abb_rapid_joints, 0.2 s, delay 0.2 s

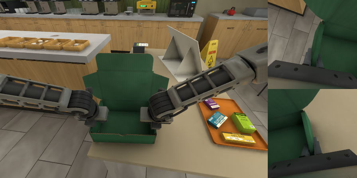R joints 104 21 -127 117 -118 59 109, 415 -79 811, 37 -1 -93, -5 -100 -1, 10. L joints 97 41 -123 118 -122 60 88, 430 155 800, 35 -1 -93, -4 -100 -1, 9. Torso joints 357. Base. Head 0 40. Camera 123 0 1240, 77 0 -64, 0 -100 0
T_ROB_R: MoveAbsJ [104.0,21.3,-127.3,116.9,-117.9,59.5,108.9], vmax, fine, tool0;
T_ROB_R: g_MoveTo 10.4;
T_ROB_L: MoveAbsJ [97.0,40.5,-122.6,118.3,-122.4,60.2,87.5], vmax, fine, tool0;
T_ROB_L: g_MoveTo 9.1;
Set_torso [357.0];
Set_base [0.0,0.0,0.0];
Set_head [0.1,39.9];

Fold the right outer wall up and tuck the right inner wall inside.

T_ROB_R: MoveAbsJ [103.8,20.8,-127.5,116.0,-117.5,60.0,108.6], vmax, fine, tool0;
T_ROB_R: g_MoveTo 6.6;
T_ROB_L: MoveAbsJ [95.2,40.5,-123.5,118.3,-126.8,59.1,89.5], vmax, fine, tool0;
T_ROB_L: g_MoveTo 0.0;
Set_torso [356.0];
